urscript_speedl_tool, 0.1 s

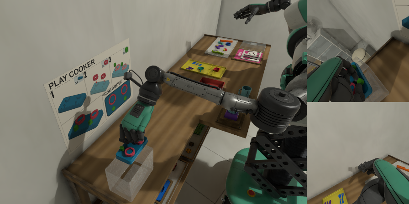R 508 344 1279, -76 64 -13, -24 -10 96, 96, tips 15 -12 123, 21 106 124, 4 106 125, -13 107 122, -28 104 102. L -67 506 476, 0 100 -1, 61 0 79, 1, tips 18 -34 106, 18 -56 108, 7 -45 62, -10 -43 55, -22 -42 51. Base. Camera 650, 0 60 80, 100 0 0

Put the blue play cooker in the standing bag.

speedl(in_tool([0.000, 0.000, 0.000, 0.00, 0.00, 0.00]), a=5) # right
rq_move(0) # right
set_thumb([0.000, 0.000, 0.000]) # right
set_index([0.000, 0.000, 0.000]) # right
set_middle([0.000, 0.000, 0.000]) # right
set_ring([0.000, 0.000, 0.000]) # right
set_little([0.000, 0.000, 0.000]) # right
speedl(in_tool([-0.010, -0.052, 0.033, 0.01, 0.00, -0.07]), a=5) # left
rq_move(255) # left
set_thumb([-0.009, 0.000, 0.010]) # left
set_index([-0.010, 0.011, 0.012]) # left
set_middle([0.000, 0.000, 0.000]) # left
set_ring([0.000, 0.000, 0.000]) # left
set_little([0.000, 0.000, 0.000]) # left
set_base([0.000, 0.000, 0.00])
